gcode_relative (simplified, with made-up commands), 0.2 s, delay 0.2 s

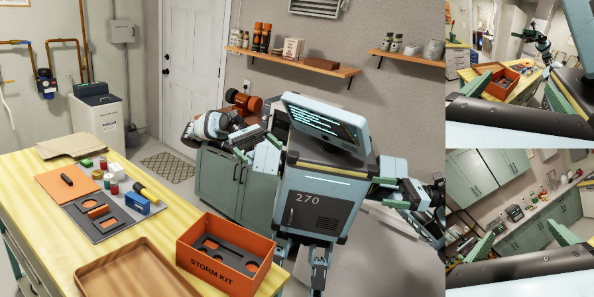R 358 -262 1460, 78 62 -7, 58 -77 -28, 110. L 302 127 1372, 4 -100 -7, -100 -4 4, 110. Base. Camera 1210 -241 1890, -88 -15 -45, -21 97 9

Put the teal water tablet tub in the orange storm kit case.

M100 (base) -9.0 -30.0 -0.1
